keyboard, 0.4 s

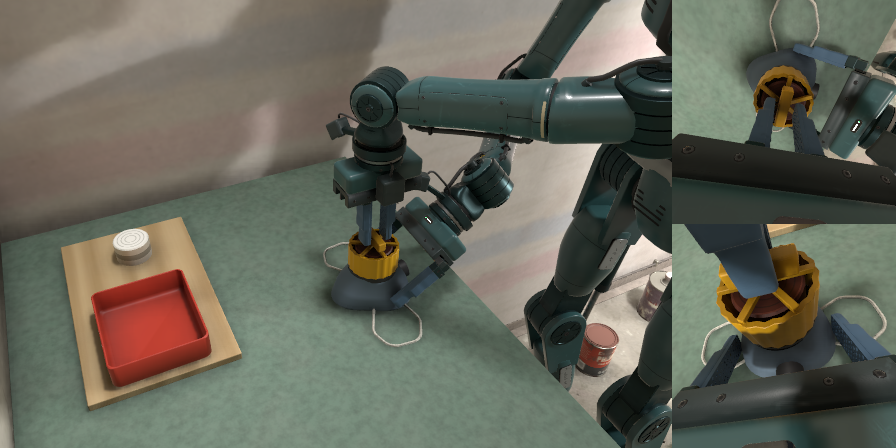R 70 621 681, -75 56 -34, -42 -1 91, 106. L 57 535 675, 1 100 -1, 90 0 43, 22. Base. Camera 649, 0 61 79, 100 0 0

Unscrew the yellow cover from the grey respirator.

R> x12 L> f2 q12 x22
